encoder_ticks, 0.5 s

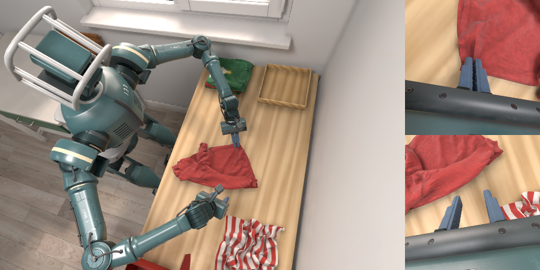R joints 83 52 -90 95 -78 58 -42, 519 -168 122, 16 50 -85, 98 -19 8, 39. L joints 68 45 -90 95 -97 42 -17, 511 106 18, 25 -52 -82, -90 -43 0, 4. Torso joints 358. Base. Camera 628 -311 1045, -25 37 -89, 94 29 -14
2990,2642,1027,3133,1161,2706,1566,39,2825,2554,1019,3129,941,2525,1856,4,358,0,0,2048

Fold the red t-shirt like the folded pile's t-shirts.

2964,2530,1049,3027,1196,2702,1511,36,2831,2547,1047,3047,1056,2575,1678,3,358,0,0,2048
